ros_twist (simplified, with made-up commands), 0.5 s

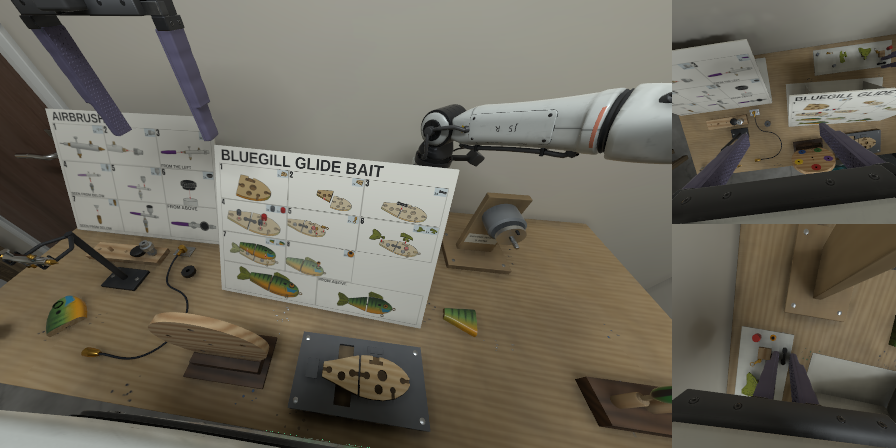R 572 -134 33, 0 -1 -100, -100 -1 0, 19. L 440 295 323, 0 0 -100, 0 -100 0, 128. Base. Head 7 46. Camera 150 10 457, 69 8 -72, 12 -99 0

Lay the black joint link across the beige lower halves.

right_twist: {linear: {x: 0.000, y: 0.000, z: -0.016}, angular: {x: 0.00, y: 0.00, z: 0.00}}
right_gripper: {position: 0.019}
left_twist: {linear: {x: 0.000, y: 0.000, z: 0.000}, angular: {x: 0.00, y: 0.00, z: 0.00}}
left_gripper: {position: 0.128}
cmd_vel: {linear: {x: 0.000, y: 0.000}, angular: {z: 0.000}}
head: {pan: 0.00, tilt: 0.00}
